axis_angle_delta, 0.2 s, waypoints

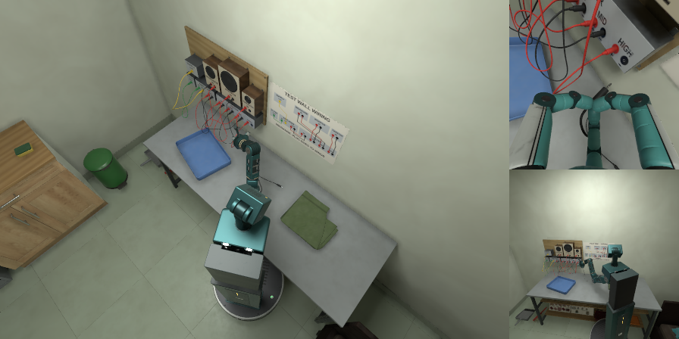R 664 171 297, 74 13 -66, 9 -99 -10, 1, tips 0 -10 137, 5 3 134, -9 5 137. Base. Camera -314 -129 1620, 50 12 -86, 22 -98 0

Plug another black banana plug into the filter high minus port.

position: 4.5 1.7 -0.8; rotation: 0.33 0.19 -0.93 10.3; gripper: 0.3; thumb: 0.0 1.6 -1.2; index: -1.5 -0.9 -1.3; middle: 2.0 -1.1 -1.8
base: 0.0 0.0 0.0
